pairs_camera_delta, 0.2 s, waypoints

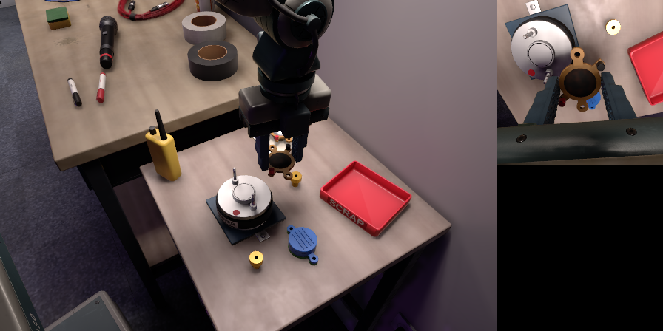R 48 -13 536, 2 69 73, 95 -25 21, 44. Base. Camera 511, -2 -69 -73

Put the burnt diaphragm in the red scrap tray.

position x=+51 y=-6 z=+2 rotation rx=+0.3 ry=+6.9 rz=+6.5 grip=-5 | base forward=+0 left=+0 turn_left=+0.0
